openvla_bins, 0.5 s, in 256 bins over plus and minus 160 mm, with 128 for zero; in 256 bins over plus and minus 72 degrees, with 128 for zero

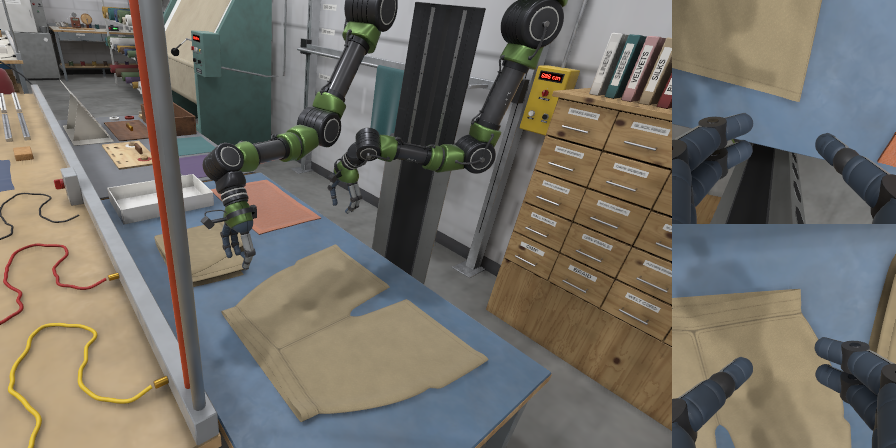R -241 83 973, -9 88 47, -63 -42 66, 48, tips 0 -33 145, 12 32 146, -12 32 146. L 22 -64 1297, -9 88 46, -74 -37 56, 48, tips 0 33 146, 12 -32 147, -12 -32 147. Base. Camera 737, 8 -88 -47

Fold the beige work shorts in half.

124 132 127 128 128 128 98 128 128 128 128 128 128 128 128 128 124 130 126 128 128 128 97 128 128 128 128 128 128 128 128 128 129 127 128
